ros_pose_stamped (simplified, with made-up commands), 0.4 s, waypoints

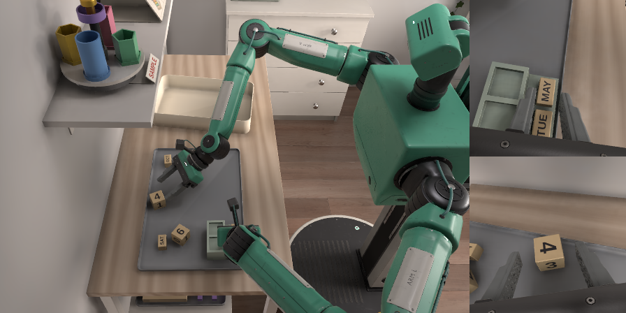R 738 1 73, 75 31 -58, 39 -92 0, 66. L 523 161 85, 1 -66 -75, -100 -1 0, 29. Base. Camera 583 751 1060, -5 -66 -75, -100 4 4
right_pose: {position: {x: 0.7384, y: 0.0015, z: 0.0735}, orientation: {x: -0.872, y: -0.177, z: -0.449, w: 0.088}}
right_gripper: {position: 0.0656}
left_pose: {position: {x: 0.5227, y: 0.1611, z: 0.0851}, orientation: {x: 0.666, y: -0.657, z: 0.251, w: 0.248}}
left_gripper: {position: 0.0286}
base: {forward: 0.0000, left: 0.0000, turn_left: 0.000}

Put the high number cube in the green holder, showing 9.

right_pose: {position: {x: 0.7382, y: 0.0010, z: 0.0733}, orientation: {x: -0.872, y: -0.172, z: -0.450, w: 0.087}}
right_gripper: {position: 0.0665}
left_pose: {position: {x: 0.5230, y: 0.1659, z: 0.0956}, orientation: {x: 0.666, y: -0.657, z: 0.250, w: 0.249}}
base: {forward: 0.0003, left: 0.0002, turn_left: 0.001}
